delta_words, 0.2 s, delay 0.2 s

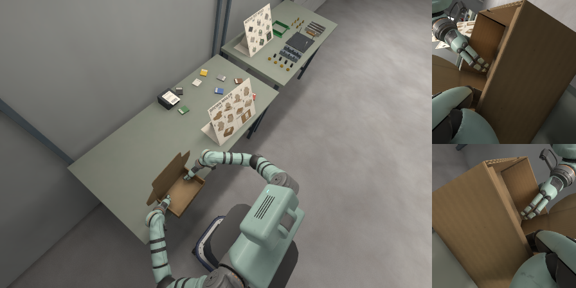R -26 1236 458, -29 94 19, -63 -4 -77, 63, tips 13 2 104, 18 77 105, 4 77 105. L -164 1235 273, -30 93 22, -52 4 -85, 61, tips 13 -3 105, 18 -76 105, 4 -77 105. Base. Camera 2045, 10 87 48, 99 -11 0

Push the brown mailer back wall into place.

R left 41 up 1 away 32 tipaway 4 cw 1 tipleft 4 open 1t500500500i500500500m500500500 L left 44 away 33 tipaway 2 cw 1 tipleft 3 open 1t500500500i500500500m500499500
